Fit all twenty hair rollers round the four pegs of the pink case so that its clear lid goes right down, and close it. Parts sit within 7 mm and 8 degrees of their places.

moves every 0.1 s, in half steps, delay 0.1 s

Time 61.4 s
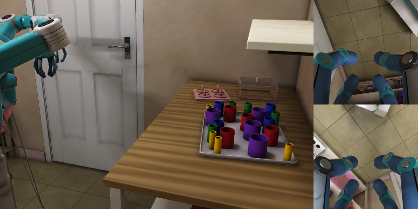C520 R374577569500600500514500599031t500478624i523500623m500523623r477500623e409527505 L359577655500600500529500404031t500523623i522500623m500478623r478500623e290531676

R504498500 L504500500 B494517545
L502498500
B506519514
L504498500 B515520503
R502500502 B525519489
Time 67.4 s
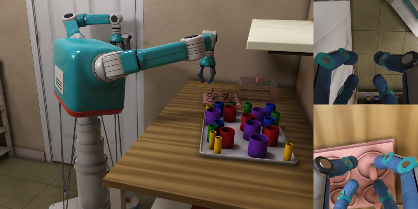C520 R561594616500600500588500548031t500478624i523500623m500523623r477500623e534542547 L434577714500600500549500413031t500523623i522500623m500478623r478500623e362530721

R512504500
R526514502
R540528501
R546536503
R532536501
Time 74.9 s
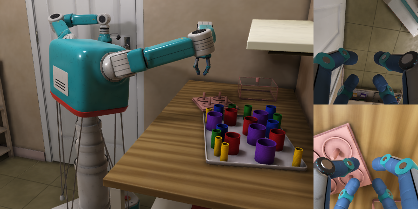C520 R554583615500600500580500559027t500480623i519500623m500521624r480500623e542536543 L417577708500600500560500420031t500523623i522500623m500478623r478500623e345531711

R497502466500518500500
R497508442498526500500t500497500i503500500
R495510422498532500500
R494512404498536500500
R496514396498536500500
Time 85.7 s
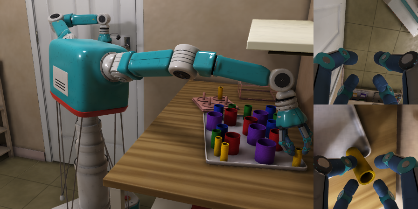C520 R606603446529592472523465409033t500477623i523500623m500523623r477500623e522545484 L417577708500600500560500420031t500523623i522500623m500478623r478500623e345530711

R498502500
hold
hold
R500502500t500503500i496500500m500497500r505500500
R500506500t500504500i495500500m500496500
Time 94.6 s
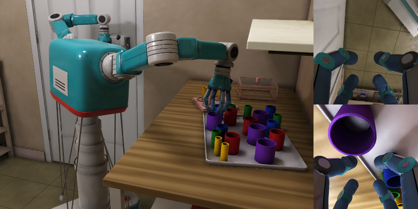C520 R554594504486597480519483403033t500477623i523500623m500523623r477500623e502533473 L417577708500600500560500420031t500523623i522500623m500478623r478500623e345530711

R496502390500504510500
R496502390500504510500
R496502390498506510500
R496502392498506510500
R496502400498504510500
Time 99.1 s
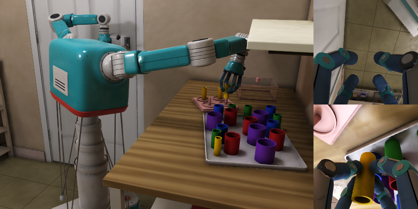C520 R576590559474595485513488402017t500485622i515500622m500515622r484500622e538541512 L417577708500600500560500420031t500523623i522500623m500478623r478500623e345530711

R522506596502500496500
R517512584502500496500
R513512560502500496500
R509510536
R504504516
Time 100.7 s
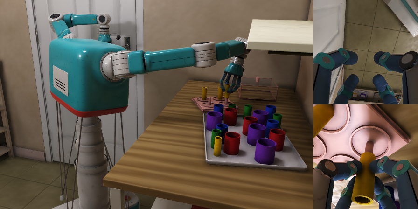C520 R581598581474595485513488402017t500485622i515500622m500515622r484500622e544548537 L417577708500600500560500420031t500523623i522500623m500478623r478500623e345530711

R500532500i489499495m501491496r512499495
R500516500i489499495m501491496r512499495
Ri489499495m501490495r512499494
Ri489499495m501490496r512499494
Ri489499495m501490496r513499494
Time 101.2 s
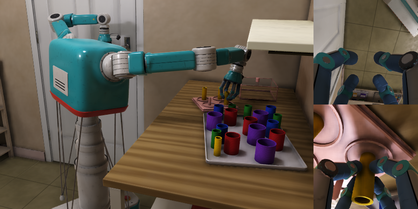C520 R581606582474595485513488402017t500485622i515500622m500515622r484500623e545551537 L417577708500600500560500420031t500523623i522500623m500478623r478500623e345530711

Rt500505498i492499497m501493497r510499496
Rt500502499i497500499m500497499r503500499
R500496500t500499500i501500500m500501500r499500500
R500494498t500498500i502500500m500502500r498500500
R498488498t500497500i503500500m500503500r497500500
R498476500t500496500i504500500m500504500r496500500e498484500 Le502500500
R498462498i504500500r496500500
R498446494t500497500i504500500m500503500
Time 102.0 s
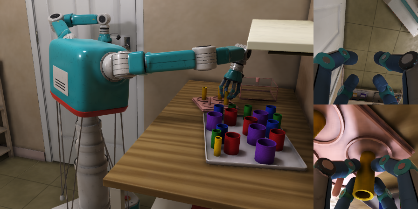C520 R581604582474595485513488402024t500481622i518500623m500519622r481500623e545550537 L417577708500600500560500420031t500523623i522500623m500478623r478500623e345530711

R496436486t500497501m500503501r498500500
R487446462498502500500
R479468432498506500500i501500501r499500500
R472488406496510500500m500501500
R468498395496512500500
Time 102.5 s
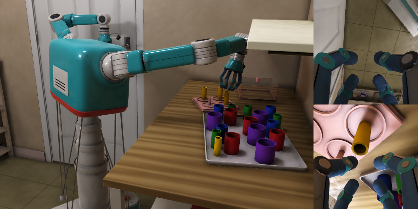C520 R579591573474595485511487401032t500477623i522500623m500523623r477500623e543543528 L417577708500600500560500420031t500523623i522500623m500478623r478500623e345530711

R466502391494512502500
R468504391494512502500
R468504391494512500500
R468502391494512500500
R468502393496512500500
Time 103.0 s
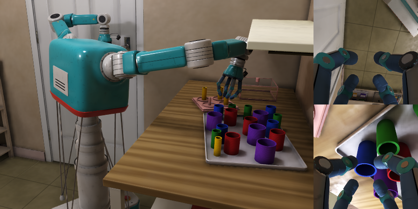C520 R571592544472595483500482402032t500477623i523500623m500523623r477500623e534541502 L417577708500600500560500420031t500523623i522500623m500478623r478500623e345530711

R468502391496512502500
R468502391494512502500
R468504393494512500500
R468504393494512500500
R468502391494512500500
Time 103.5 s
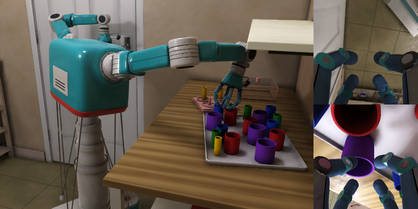C520 R564593514470594482489478403032t500477623i523500623m500523623r477500623e519537484 L417577708500600500560500420031t500523623i522500623m500478623r478500623e345530711

R468502391494512500500
R468502393496512500500e445492467
R468502393496512500500e450492473
R468504393494510500500e456490479
R470502398494510500500e464490485
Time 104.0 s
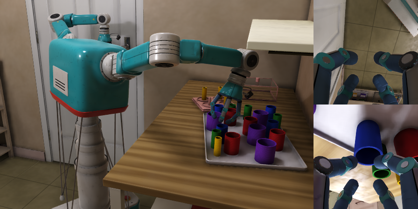C520 R556595485468593481478473406032t500477623i523500623m500523623r477500623e503533474 L417577708500600500560500420031t500523623i522500623m500478623r478500623e345530711

R475502410494512500500e472494488
R481502432494510500500
R487500456496508500500
R494498478
hold
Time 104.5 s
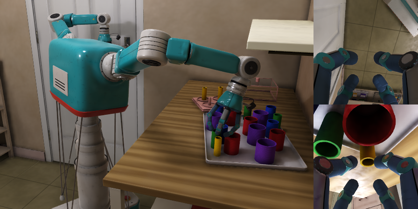C520 R550596463466592480469469410032t500477623i523500623m500523623r477500623e497532471 L417577708500600500560500420031t500523623i522500623m500478623r478500623e345530711

hold
hold
hold
R500526502t500505500i495500500m500496500r504500500
R500550504t500506500i494500500m500495500r505500500
R498546502t500506500m500495500r505500500
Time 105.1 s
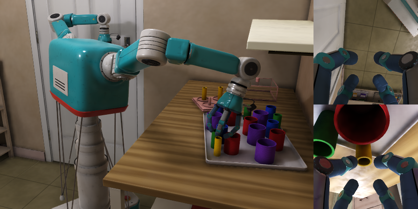C520 R550596462466592480469469410032t500477623i523500623m500523623r477500623e497532471 L417577708500600500560500420031t500523623i522500623m500478623r478500623e345530711

R498528500t500502499i497500499m500498499r502500499
Rt500505498i492500497m500493497r507500497
R500498500t500508496i488500494m500488495r512500495
R500482500t500509496i486500494m500487494r513500494
R500466500m500488495
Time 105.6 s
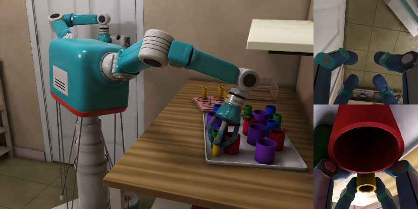C520 R549605463465592480469469410020t500484623i516500623m500517622r483500622e499532472 L417577708500600500560500420031t500523623i522500623m500478623r478500623e345530711

R498448498i488500494m500489495r511500495
R498436500
R492444506
R482462514
R464480531502500498500e462496489
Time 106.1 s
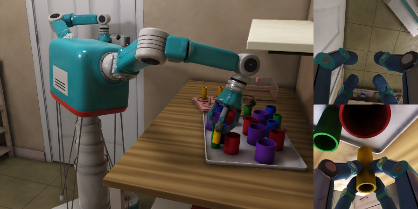C520 R549592463466592480469469410017t500485622i515500622m500516622r484500622e495531471 L417577708500600500560500420031t500523623i522500623m500478623r478500623e345530711

R447490549e448498485
R443484561502500498500
R455470567502500498500
R479464574502500498500e490484504
R501466584502500498500e518488510
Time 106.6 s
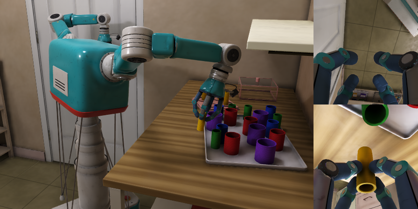C520 R537587477468593481468470410017t500485622i515500622m500516622r484500622e484529468 L417577708500600500560500420031t500523623i522500623m500478623r478500623e345531711

R518478596
R528490602502500498500
R530496604
R530498606502500498500
R530498606502500498500
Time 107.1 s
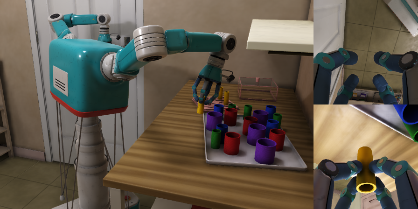C520 R541582503470594482468472409017t500485622i515500622m500516622r484500622e496529472 L417577708500600500560500420031t500523623i522500623m500478623r478500623e345531711

R530498604502500496500
R530498604
R530496604502500498500
R530496606502500498500
R530498606502500496500e571516569
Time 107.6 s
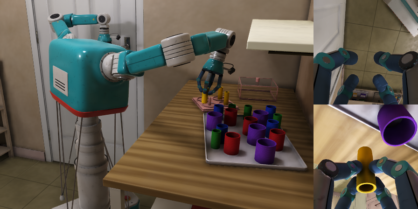C520 R549582532472595483467474409017t500485622i515500622m500516622r484500622e518535484 L417577708500600500560500420031t500523623i522500623m500478623r478500623e345531711

R530498604
R530496604502500496500
R528500602
R528502600502500498500
R523514588502500496500e535508577
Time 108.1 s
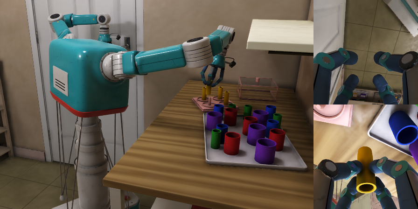C520 R556583560474595484467476409017t500485622i515500622m500516622r484500622e535540505 L417577708500600500560500420031t500523623i522500623m500478623r478500623e345531711

R519526570502500496500
R513530546
R506528524502500498500
R502516508
hold
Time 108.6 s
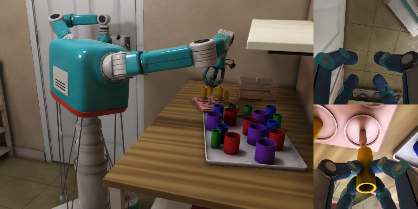C520 R561589577476596486466478409017t500485622i515500622m500516622r484500622e541543519 L417577708500600500560500420031t500523623i522500623m500478623r478500623e345531711

R498498500
Rt500508496i488499494m500490496r511499496
Ri488499494r511499496
R500506500i488499494r511499495
R502520500i488499494r511499495
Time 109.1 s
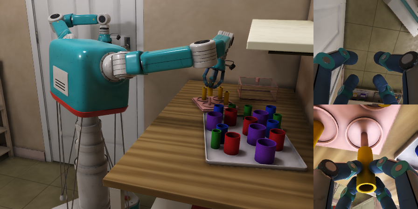C520 R561590578476596486466478408017t500485622i515500622m500516622r484500622e541544520 L417577708500600500560500420031t500523623i522500623m500478623r478500623e345531711

R502536500t500507497i489499495m500491496r510499496
R500546500i490499495r509499496
R500544500t500506497i490499495m500492496r508499496
R500534500i491499496m500493497r508499496
R500516500t500505497i492499496r507499496
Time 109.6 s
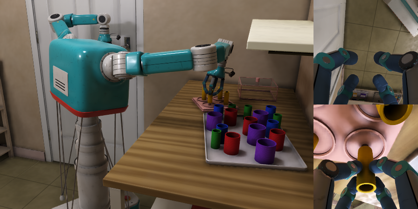C520 R561600578476596486466478408018t500485622i515500623m500516622r484500623e542548520 L417577708500600500560500420031t500523623i522500623m500478623r478500623e345531711

Rt500505498i492499496m500494498r507499497
Ri491499496m500493497r508499497
Rt500507497i489499495m500490496r510499496
Rt500506498i491499496m500492497r508499497
Rt500502499i497500499m500497499r503500499
R500496498t500499500i501500500m500501500r499500500
R500494498t500497500i502500500m500502500r498500500
R500490500t500497500i503500500m500503500r497500500
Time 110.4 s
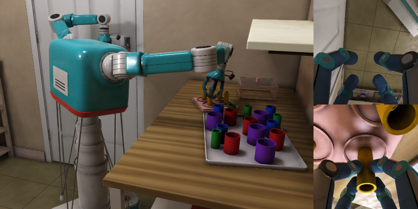C520 R561602578476596486466478408019t500485623i515500623m500517623r484500623e542549520 L417577708500600500560500420031t500523623i522500623m500478623r478500623e345531711

R498478500t500496500i504500500m500504500r496500500
R500466498t500491500i510500500m500509500r491500500
R506454490t500491500
R516448478i507500500
R535462455502504496500
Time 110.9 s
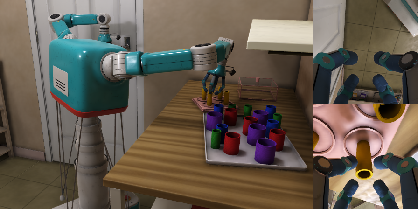C520 R562596577477596486466478408036t500475623i524500623m500525623r476500623e542546519 L417577708500600500560500420031t500523623i522500623m500478623r478500623e345531711

R553480435504508492500i502500500
R565494423506512488500
R567502419506514484500
R567512417506516484500
R567518419508516484500
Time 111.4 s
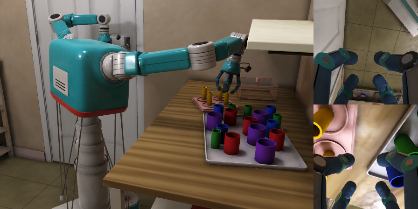C520 R577591561484598491457485411041t500473623i527500623m500527623r473500623e538544510 L417577708500600500560500420031t500523623i522500623m500478623r478500623e345531711

R563520425508516482500e483498466
R553518435506516482500
R539512453506512486500
R525508468504510490500
R512502484502506494500
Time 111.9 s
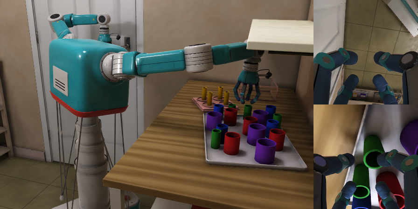C520 R593596543497600499444498417041t500473623i528500623m500528623r473500623e534544502 L417577708500600500560500420031t500523623i522500623m500478623r478500623e345531711

hold
hold
R500498500
hold
R498504500t500504500i496500500m500497500r503500500
R498528500i495500500m500496500r504500500
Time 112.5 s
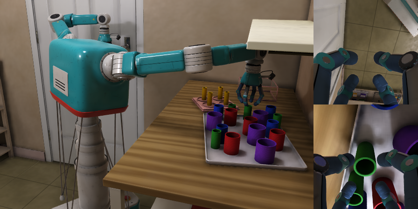C520 R595597541500600500442500419041t500473623i528500623m500528623r473500623e534545501 L417577708500600500560500420031t500523623i522500623m500478623r478500623e345531711

R500554500t500505500
R502554502t500504500i496500500m500496500r504500500
R500536500t500501500i499500500m500499500r501500500
R498514500t500505498i492500497m500493498r507500498
R498498500t500501500i498500500m500498500r502500500
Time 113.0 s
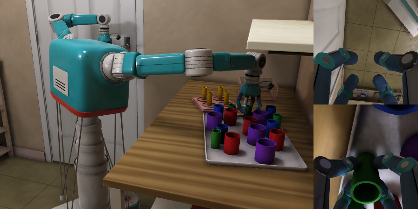C520 R595608541500600500442500419031t500478623i522500623m500523623r478500623e535548501 L417577708500600500560500420031t500523623i522500623m500478623r478500623e345531711

R500482500t500504499i493500498m500494498r506500498
R500468500t500510496i486500494m500486494r514500494
R498446498t500514493i479500489m500480490r520500490
R498432498t500512494i483500491m500483492r517500492
R496434500t500509496i486500493m500486494r514500494
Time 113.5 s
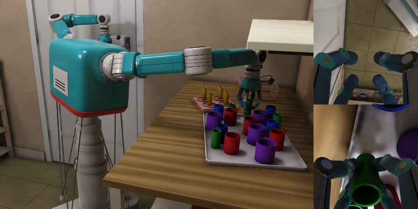C520 R595602541500600500442500419025t500481622i519500622m500520622r480500622e534546501 L417577708500600500560500420031t500523623i522500623m500478623r478500623e345531711

R488446502t500508496i487500494m500488494r512500494
R466466509t500507497i488500495m500489495r512500495
R440482517i489500495r511500495
R420492523m500490496
R410492531
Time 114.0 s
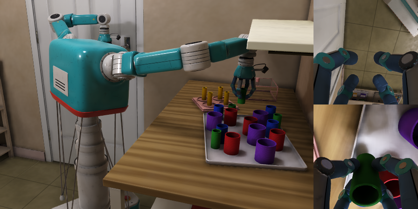C520 R586591544500600500442500419025t500481622i519500622m500520622r480500622e531542497 L417577708500600500560500420031t500523623i522500623m500478623r478500623e345531711

R419482545t500507497i489500495r510500496
R433472561
R453476579t500506497i490500495m500491496e521492532
R465488593
R472494598
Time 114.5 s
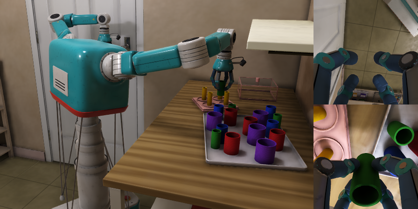C520 R568586560500600500442500419026t500481622i519500622m500520622r480500622e529539496 L417577708500600500560500420031t500523623i522500623m500478623r478500623e345531711

R472496600t500507497i489500495m500490496r511500495
R474496600500500500500t500508496i487500494m500488494r513500494
R474498596t500509496i486500494m500487494
R475502588
R479504576i485500493m500486494r514500493
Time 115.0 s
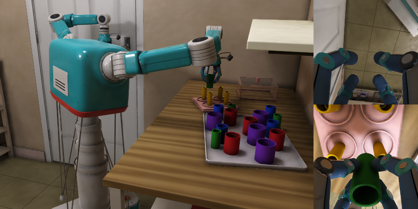C520 R560586587500600500442500419025t500481622i519500622m500520622r480500622e539541515 L417577708500600500560500420031t500523623i522500623m500478623r478500623e345531711

R483504558
R489504536
R494502516
hold
hold
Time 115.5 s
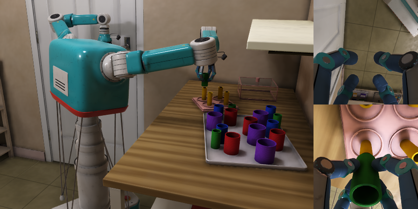C520 R557588598500600500442500419025t500481622i519500622m500520622r480500622e542542527 L417577708500600500560500420031t500523623i522500623m500478623r478500623e345531711

hold
R500506498
R500514498
R500522498
R500530498
R500550498
